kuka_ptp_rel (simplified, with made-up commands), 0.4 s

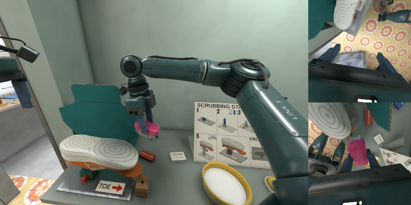R joints 119 30 -100 92 117 -105 17, 433 -143 259, -13 -14 -98, 70 -72 1, 41. L joints 141 32 -115 84 -53 102 118, 450 195 371, 3 7 -100, -96 29 -1, 110. Torso joints 330. Base. Head -23 23. Camera 115 -35 494, 85 -36 -39, -39 -92 0

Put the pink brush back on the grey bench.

R: GRIP(25.8)
SET_base({forward -24.1, left -63.2, turn_left -11.02})
